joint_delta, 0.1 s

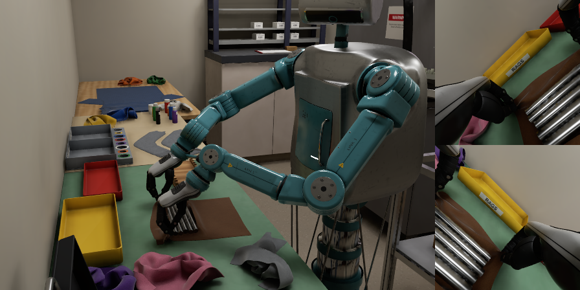R joints 63 25 -76 87 25 -69 67, 579 -105 35, 5 0 -100, 100 -1 5, 0, tips 13 44 123, 17 55 126, 4 52 125. L joints 44 15 -45 86 10 -75 44, 583 105 35, 5 0 -100, -100 0 -5, 0, tips 15 -52 120, 24 -48 123, 4 -51 124. Torso joints 339. Base. Camera 749 1102 589, -27 -91 -31, -96 28 0

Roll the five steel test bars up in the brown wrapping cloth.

Rt505522490i503482493m500492496 L504497500491502501497500t503490495i496508496m501504498
